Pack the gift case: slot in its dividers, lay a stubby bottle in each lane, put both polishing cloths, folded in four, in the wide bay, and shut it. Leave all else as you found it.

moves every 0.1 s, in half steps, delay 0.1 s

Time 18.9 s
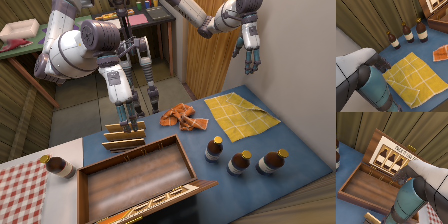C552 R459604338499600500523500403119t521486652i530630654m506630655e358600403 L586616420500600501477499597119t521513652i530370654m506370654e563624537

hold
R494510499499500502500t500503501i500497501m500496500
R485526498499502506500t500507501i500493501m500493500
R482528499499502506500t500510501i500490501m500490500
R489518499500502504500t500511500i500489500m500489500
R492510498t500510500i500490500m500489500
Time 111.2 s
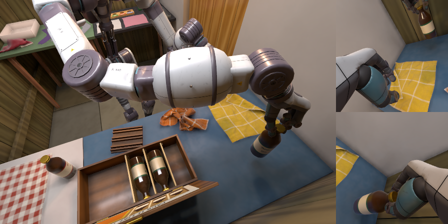C552 R580608317506595468598500520008t521536653i524575654m509555579e442565339 L555628408520597489414523546026t521465653i530419655m506419654e507650517

R386500507513494505500e396518453
R389500506511494504500e396516460
R390500507511494504500e398514466
R388504508513494505500e398514470
R387500505513494505500e397510475
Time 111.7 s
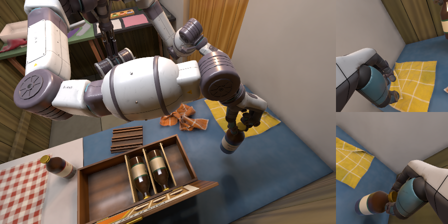C552 R550608319506597477597500525009t521536653i524576654m509555579e414569327 L554629408520597489414522546026t521465653i530419655m506419654e507650517

R389498506511494504500e398506482
R389500506513494505500e398504486
R389500506513494505500e398502489
R389504506513494505500e398500493
R391500506511494504500e400498499
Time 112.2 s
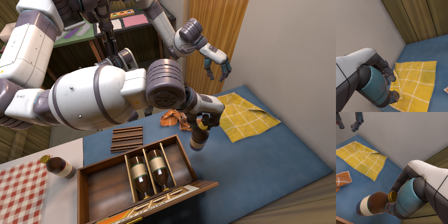C552 R520609321504599487595500530009t521536653i524576655m509555579e386571322 L554629408520597489414522546026t521465653i530419655m506419654e507650517

R401496504510494503500e409494502
R415500505510496503500e425496504
R438502504510496503500e444496505
R458498502e463494505
R479496500
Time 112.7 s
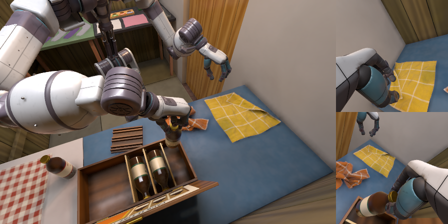C552 R498609323503600494594500534008t520536653i524576655m509555579e363571322 L554628408520597489414523546026t521465653i530419655m506419654e507650517

R493500501503500502500
hold
hold
R501518498
R500538496
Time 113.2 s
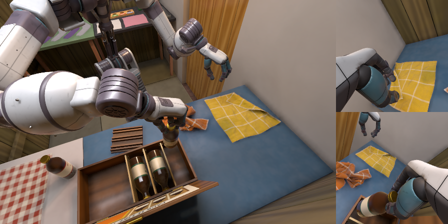C552 R496610323502600495594500535008t520536653i524576655m509555579e361570323 L554628408520597489414523546026t521465653i530419655m506419654e507650517

R500558496
R499562497
R500564500
R500556500e498518503
R502544497e501512503
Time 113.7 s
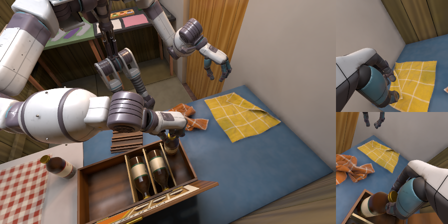C552 R496626322502600495594500535008t520536653i524576655m509555579e360576324 L554628408520597489414523546026t521465653i530419655m506419654e507650517

R503532490e503510502
R511514472497500498500e511504501
R516506456494500499500e517502498
R518502448494500499500t504519494i503482494m500501500e520502497
R518508448492500498500e522504498
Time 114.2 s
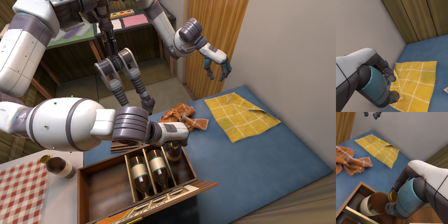C552 R499633315503600492594500535008t520536653i524576655m509555579e363579325 L554628408520597489414523546026t521465653i530419655m506419654e507650517

R518514448492500498500e521506500
R517522450492500498500e521508500
R514532451492500498500e520512502
R513540452492500498500e519514504
R514548455492500498500e519516504
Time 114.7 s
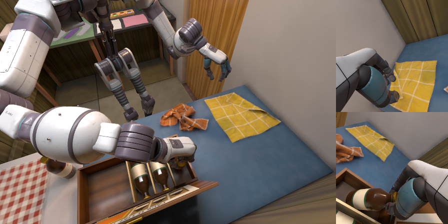C552 R504636301506599486594499535009t521537653i524575654m509556579e369580325 L554628408520597489414523546026t521465653i530419655m506419654e507650517

R513554461491500500500
R506556476497500501500
R502550492501500503500t502519495
R497528501505500503500
R495522513510500503500
